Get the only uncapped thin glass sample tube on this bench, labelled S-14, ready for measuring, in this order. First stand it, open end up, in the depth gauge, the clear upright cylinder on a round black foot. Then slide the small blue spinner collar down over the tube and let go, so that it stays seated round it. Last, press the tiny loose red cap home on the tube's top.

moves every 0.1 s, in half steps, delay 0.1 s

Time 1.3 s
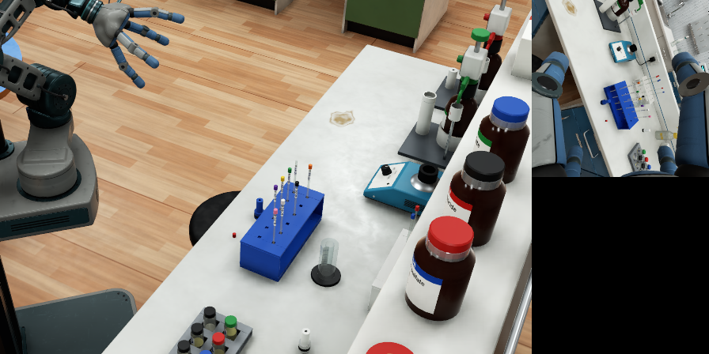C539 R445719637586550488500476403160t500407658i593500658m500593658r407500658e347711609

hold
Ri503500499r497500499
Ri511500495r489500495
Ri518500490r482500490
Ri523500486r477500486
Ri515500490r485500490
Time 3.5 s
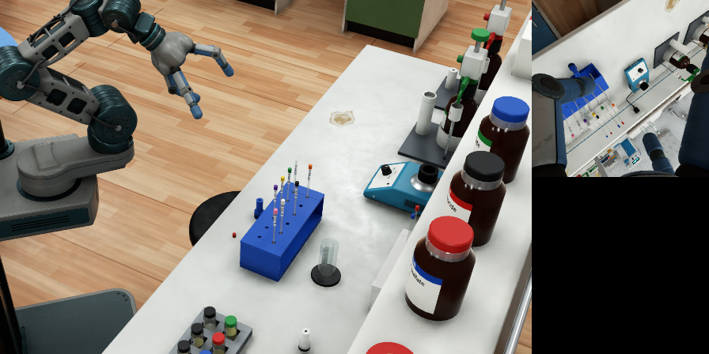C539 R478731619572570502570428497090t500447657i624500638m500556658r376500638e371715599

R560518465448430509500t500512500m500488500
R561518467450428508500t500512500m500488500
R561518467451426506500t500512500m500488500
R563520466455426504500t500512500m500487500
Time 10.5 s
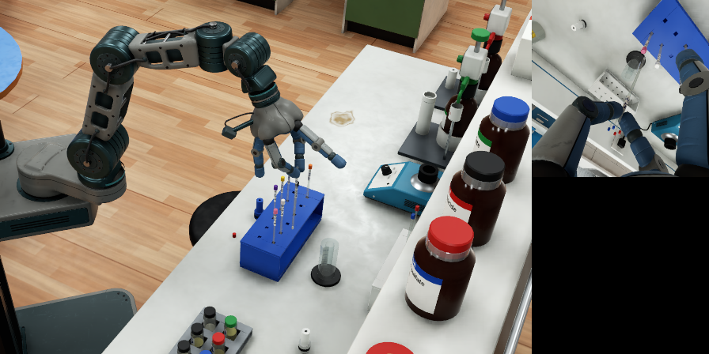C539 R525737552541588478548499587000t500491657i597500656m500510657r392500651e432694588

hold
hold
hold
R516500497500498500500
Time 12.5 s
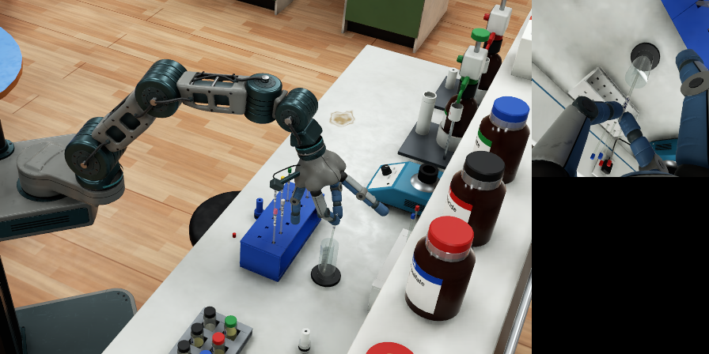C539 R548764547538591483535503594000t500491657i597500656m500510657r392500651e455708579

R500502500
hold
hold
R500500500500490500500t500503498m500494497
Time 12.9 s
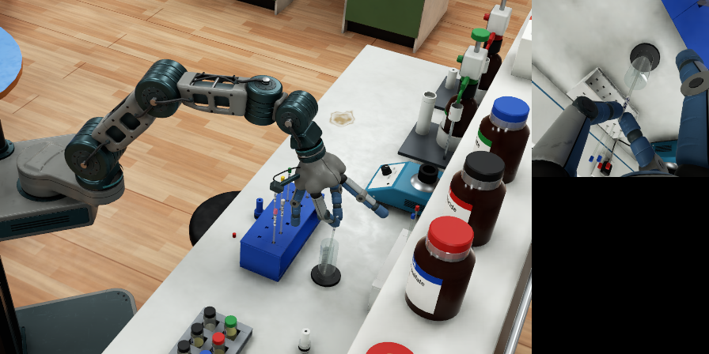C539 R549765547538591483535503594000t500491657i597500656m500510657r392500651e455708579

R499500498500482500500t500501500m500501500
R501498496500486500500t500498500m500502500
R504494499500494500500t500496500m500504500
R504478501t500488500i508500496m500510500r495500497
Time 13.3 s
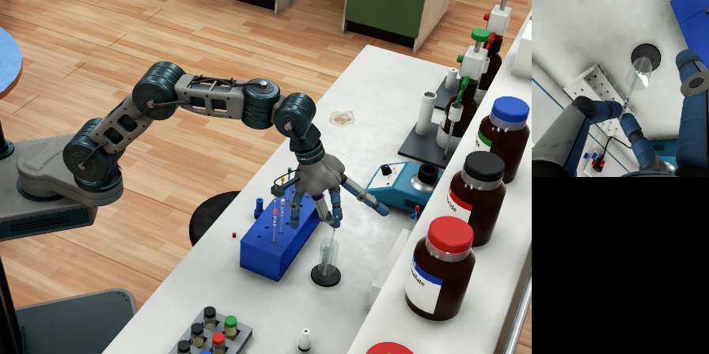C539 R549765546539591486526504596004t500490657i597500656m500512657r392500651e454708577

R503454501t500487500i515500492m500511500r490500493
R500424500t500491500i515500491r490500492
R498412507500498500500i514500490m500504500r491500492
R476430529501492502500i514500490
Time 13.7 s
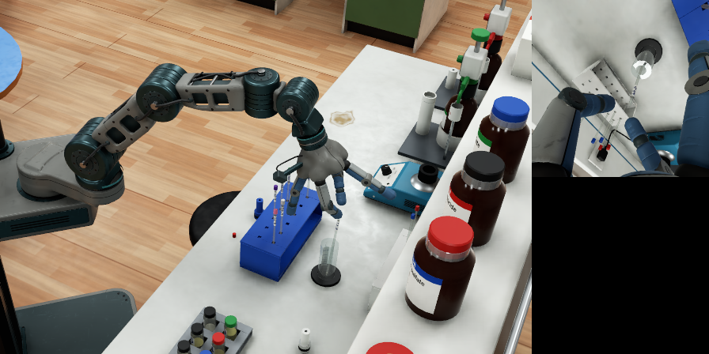C539 R549753547539591486526504597026t500477657i611500648m500522657r383500645e456709577

R453460554503486501500i510500493r494500495e444456508
R433486571503482501500i507500495e412442508
R426506575503478503500i503500497r497500497e408446508
R427518579504476505500
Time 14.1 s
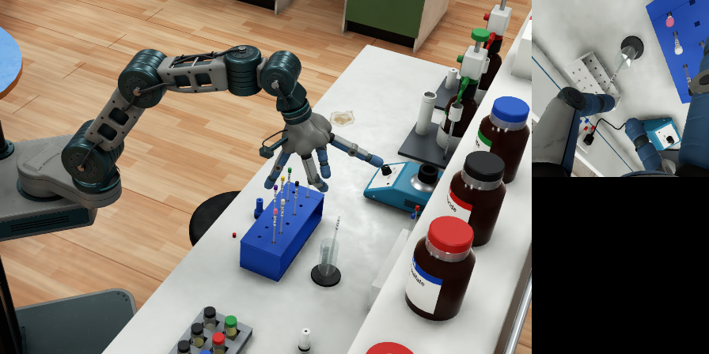C539 R539746558540591491515503599027t500477657i623500640m500523657r377500639e447703579

R427520579506476504500
R427518579505476503500i501500499
R427518579503478503500
R428518581501484504500
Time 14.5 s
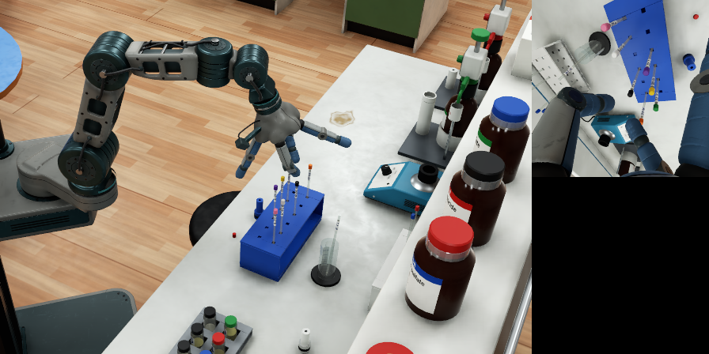C539 R524750575539592500498501600027t500477657i624500638m500523657r376500638e429694582

R430520580501492504500
R432530575
R440546566
R463572546501498502500
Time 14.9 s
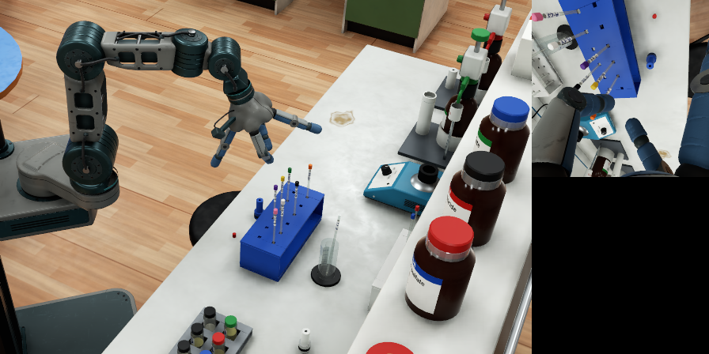C539 R509756591538592502493500600027t500477657i624500638m500523657r376500638e414692586

R485594524
R502602506
R508594497
R507572496
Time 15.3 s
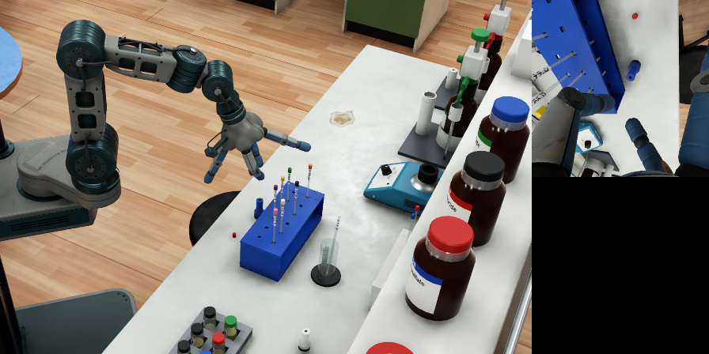C539 R507775596537593503492500600027t500477657i624500638m500523657r376500638e413692587

R505550496
R503526497
hold
hold
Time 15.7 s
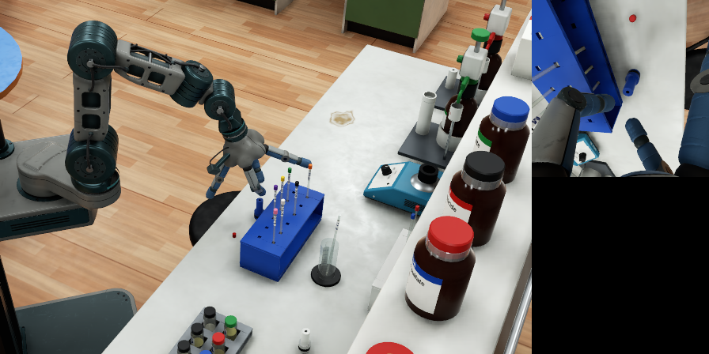C539 R508784595537593503492500600027t500477657i624500638m500523657r376500638e419692588

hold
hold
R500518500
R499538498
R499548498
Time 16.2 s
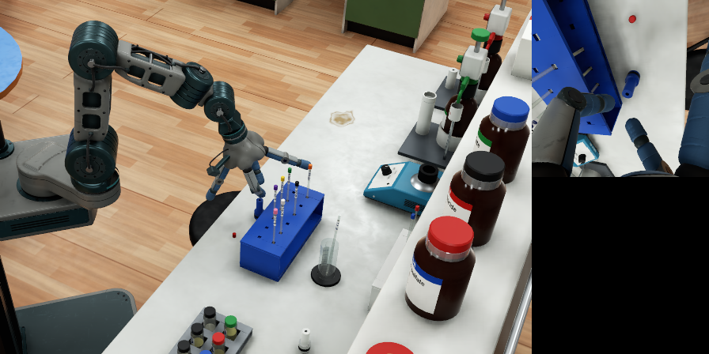C539 R508786595537593503492500600027t500477657i624500638m500523657r376500638e419692588

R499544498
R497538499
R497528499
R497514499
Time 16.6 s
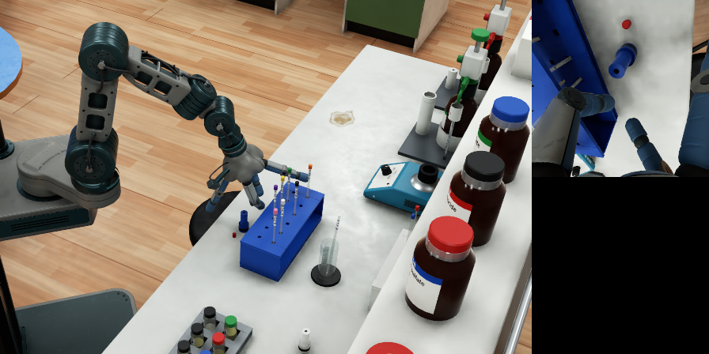C539 R507795595537593503492500600027t500477657i624500638m500523657r376500638e424693588

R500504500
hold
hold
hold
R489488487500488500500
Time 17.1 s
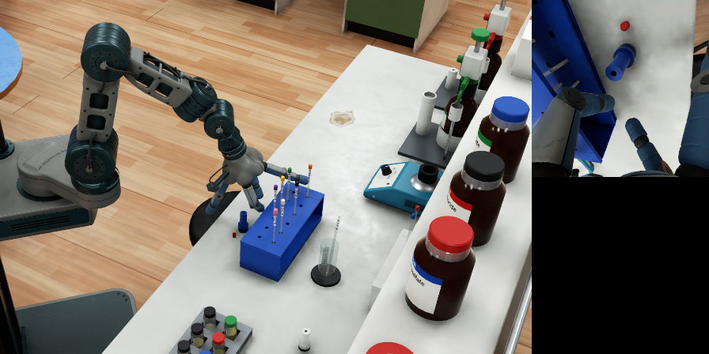C539 R507796595537593503492500600027t500477657i624500638m500523657r376500638e425693588

R480476473500476500500
R475470464500468500500
R476472466500464500500
R475472464500464500500
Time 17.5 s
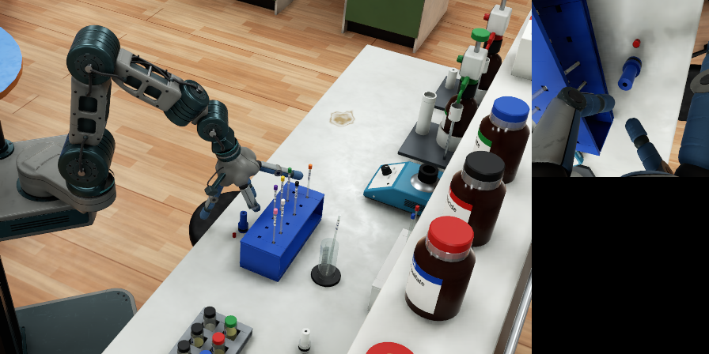C539 R503792590536593509475500597027t500477657i624500638m500523657r376500638e420692584

R471478459502470499500
R477506468503482501500
R485536482501492502500
R496544493
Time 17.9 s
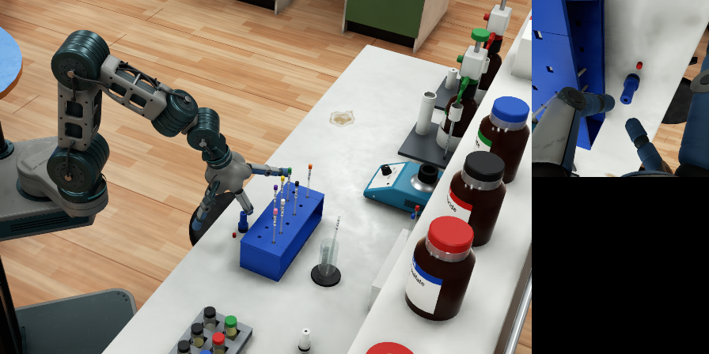C539 R498790583534593516458500591027t500477657i624500638m500523657r376500638e415692578

R499534496
R499516498
R500506500
hold
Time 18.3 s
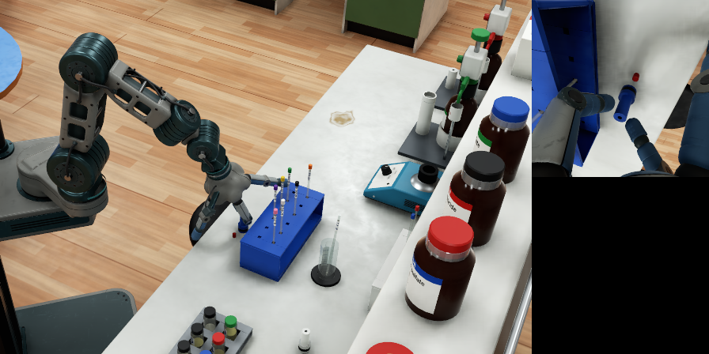C539 R498796582534593516457500590027t500477657i624500638m500523657r376500638e419693577

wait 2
Rt500504500m500495500
hold
Rt500504500m500495500
Rt500504500m500495500
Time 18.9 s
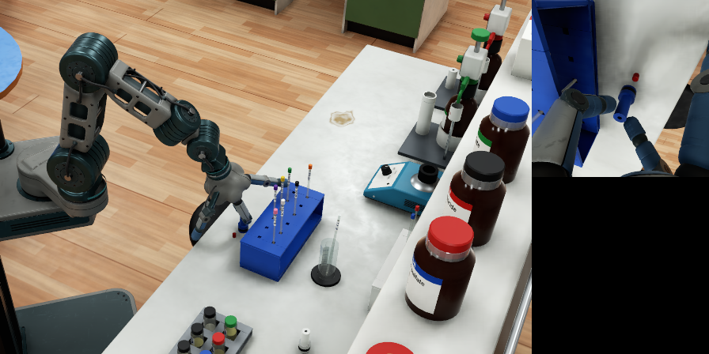C539 R498796582534593516457500590020t500480657i624500638m500519657r376500638e419693577

Rt500504500m500495500
Rt500504500m500495500
Rt500501500m500499500
Rt500504498i499500501m500493496r501500501
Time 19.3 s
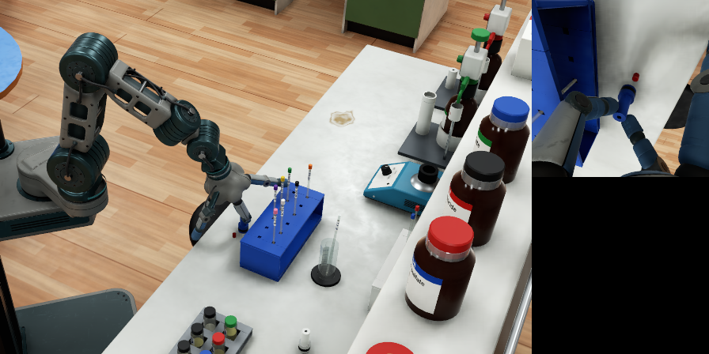C539 R498796582534593516457500590013t500484658i624500638m500515658r376500638e419693577

Rt500508495i496500504m500486492r504500504
Rt500511493i493500506m500482489r507500506
Rt500511494i493500506r507500506
Ri493500506m500484491r507500506
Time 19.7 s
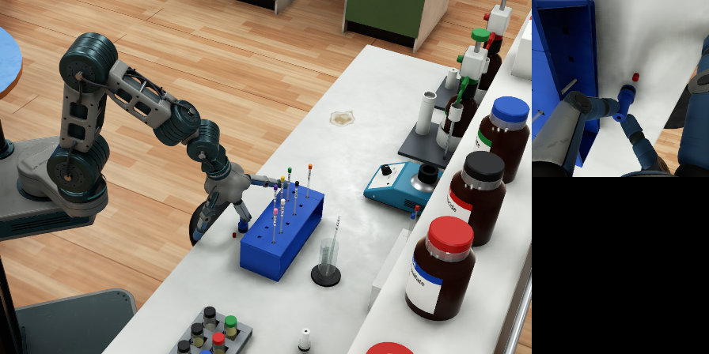C539 R498796582534593516457500590010t500485656i620500642m500513656r381500642e419693577

Ri493500505r507500505
Ri493500505r507500505
Ri494500504r506500504
R498496501i493500505r507500504
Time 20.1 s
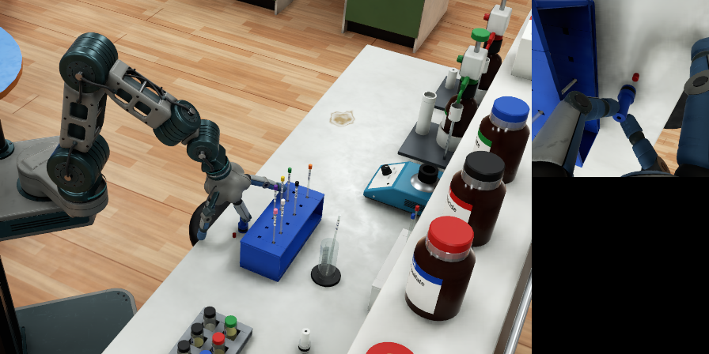C539 R498796582534593516457500590010t500485656i611500648m500513656r389500649e419693577

R500478500
R500456500r506500503
R500426500i501500499r506500503
R500404500i503500498r506500503
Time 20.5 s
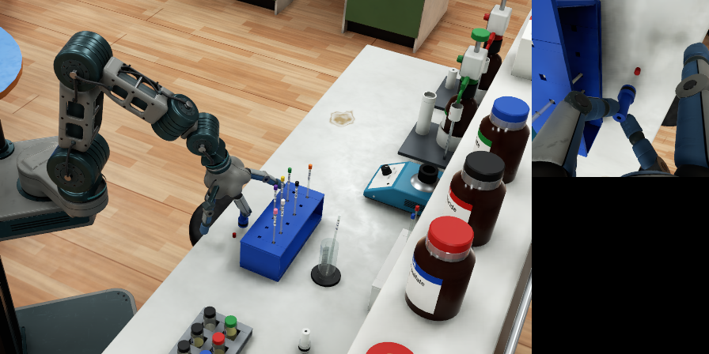C539 R498790582534593516457500590010t500485656i606500652m500513656r396500653e416692577

R500390500r506500503e456498500
R502386499500502500500i499500500
R501388497503514497500
R505394496504526494500
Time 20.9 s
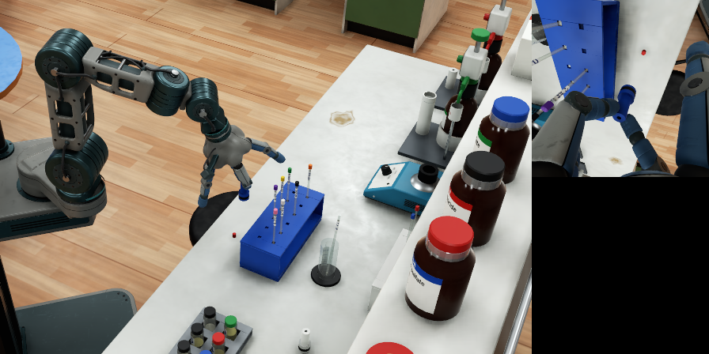C539 R498767582535593515459500591010t500485656i607500651m500513656r402500655e407692578

R511406488506534494500i495500503
R520422477506536494500i494500503
R531440466506538492500
R537452460504538492500
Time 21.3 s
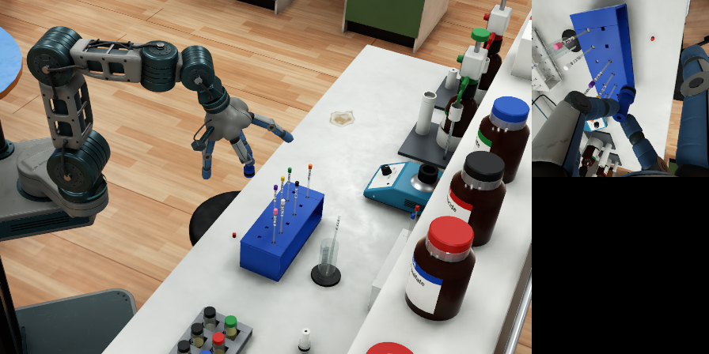C539 R501749579542590510482498598010t500485656i602500654m500513656r402500656e402692580

R540464457503538491500i496500502
R544474456503538491500
R547480457501538489500
R552486459499538490500
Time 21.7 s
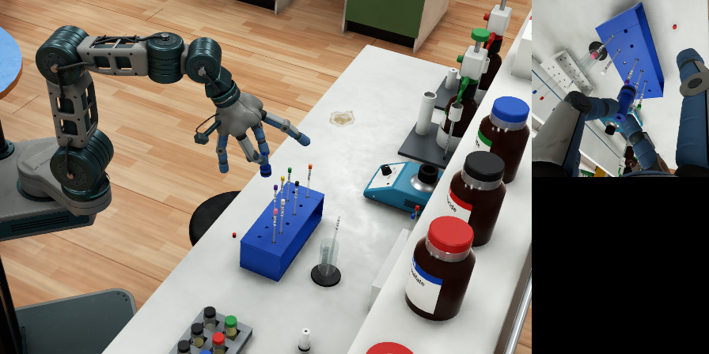C539 R508742570548588501507496600010t500485656i598500656m500513656r402500656e406692581

R556492465499538490500
R560498465499538490500
R565504468499538490500
R570510470497538491500
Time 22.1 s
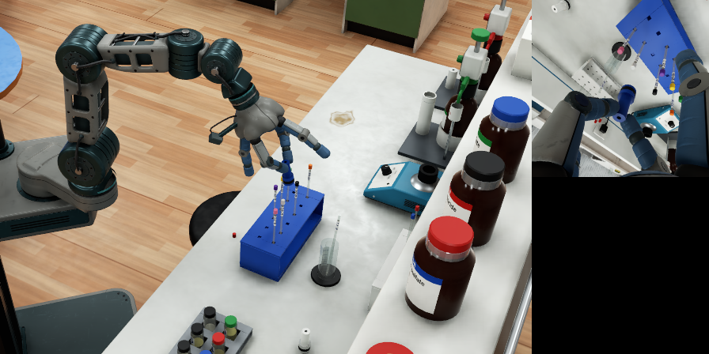C539 R522740561552584485536494593010t500485656i597500656m500513656r402500656e415692584

R575516473497538491500
R576518475497536491500
R564516478496528493500
R549512483496518495500
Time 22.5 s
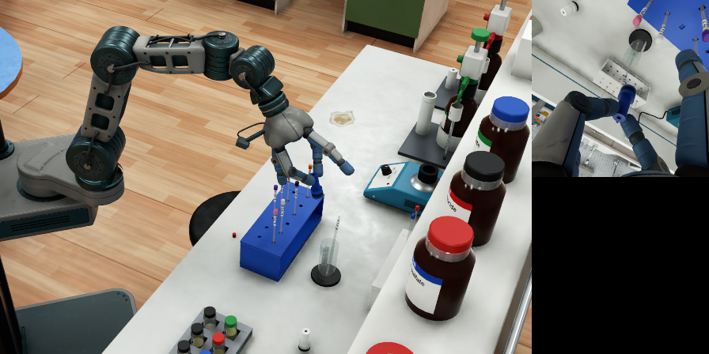C539 R537743555551581471559492581010t500485656i597500656m500513656r402500656e432694588

R527506491497510497500
hold
hold
hold
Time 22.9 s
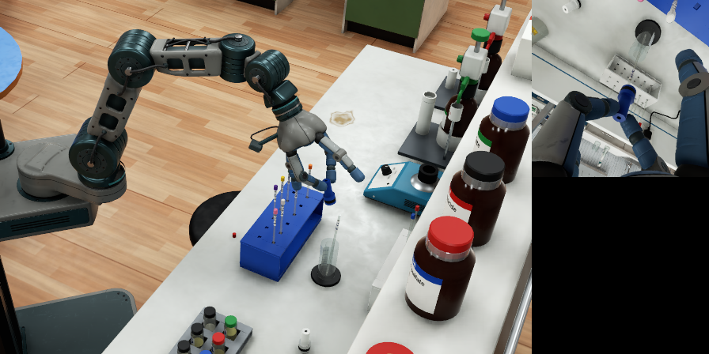C539 R542744553551580467564492577010t500485656i597500656m500513656r402500656e440697590

hold
R505510496499500498500
R508518493
R509520491499500498500
